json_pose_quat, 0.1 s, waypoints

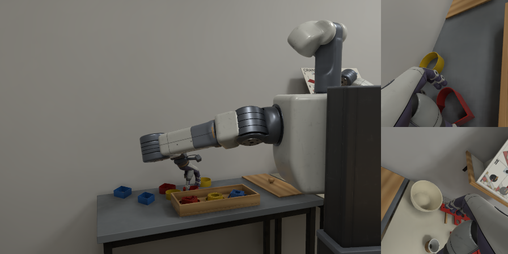R 556 -285 1141, 0 0 -100, 100 0 0, 96, tips 15 -12 123, 21 106 124, 4 106 125, -13 107 122, -28 104 102. L 604 368 835, 1 0 -100, -82 57 -1, 79, tips 15 1 125, 23 -92 126, 6 -94 126, -10 -40 66, -21 -39 60. Base. Camera -766 445 1281, 99 -5 -11, -6 -100 -3
{"right": {"position": [0.556, -0.285, 1.141], "rotation": [0.000, 0.707, 0.707, 0.000], "gripper": 0.096, "thumb": [0.015, -0.012, 0.123], "index": [0.021, 0.106, 0.124], "middle": [0.004, 0.106, 0.125], "ring": [-0.013, 0.107, 0.122], "little": [-0.028, 0.104, 0.102]}, "left": {"position": [0.604, 0.368, 0.835], "rotation": [0.002, -0.465, 0.885, -0.002], "gripper": 0.079, "thumb": [0.015, 0.001, 0.125], "index": [0.023, -0.092, 0.126], "middle": [0.006, -0.094, 0.126], "ring": [-0.010, -0.040, 0.066], "little": [-0.021, -0.039, 0.060]}, "base": [0.000, 0.000, 0.000]}

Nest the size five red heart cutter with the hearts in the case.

{"left": {"position": [0.604, 0.368, 0.829], "rotation": [0.002, -0.462, 0.887, -0.001], "gripper": 0.074, "thumb": [0.015, -0.001, 0.125], "index": [0.023, -0.088, 0.126], "middle": [0.006, -0.089, 0.126], "ring": [-0.010, -0.040, 0.065], "little": [-0.021, -0.039, 0.059]}}
